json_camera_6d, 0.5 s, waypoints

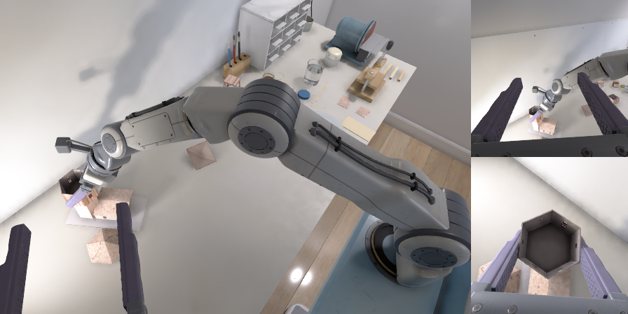R -372 74 753, -66 45 60, 4 -78 62, 69. L -153 67 303, -29 -73 62, 96 -19 22, 80. Camera 1530, 10 -62 -78
{"right": {"position": [-0.372, 0.074, 0.753], "rotation": [-0.747, -0.437, -0.501, 0.038, -0.780, 0.625], "gripper": 0.069}, "left": {"position": [-0.153, 0.067, 0.303], "rotation": [0.043, -0.661, -0.749, 0.955, -0.192, 0.224], "gripper": 0.080}}

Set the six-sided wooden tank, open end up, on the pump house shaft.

{"right": {"position": [-0.373, 0.079, 0.760], "rotation": [-0.747, -0.436, -0.502, 0.037, -0.781, 0.624], "gripper": 0.065}, "left": {"position": [-0.153, 0.067, 0.303], "rotation": [0.043, -0.661, -0.749, 0.955, -0.192, 0.224], "gripper": 0.080}}
